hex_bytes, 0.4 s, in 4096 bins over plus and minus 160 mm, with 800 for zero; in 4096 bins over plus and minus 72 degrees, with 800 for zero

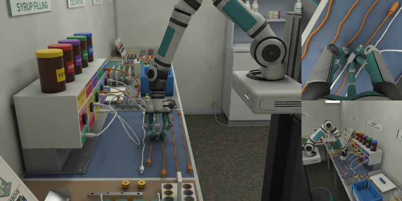R 21 549 1148, -1 92 -38, -94 12 31, 27, tips 0 -22 145, 20 -6 145, 12 17 145, -12 18 145, -20 -7 145. Base. Camera 1375, -1 33 94, 100 2 0

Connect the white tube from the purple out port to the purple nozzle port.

7EC81578E8969C87F7D61800800800800800800800800800800800800800800800800800800
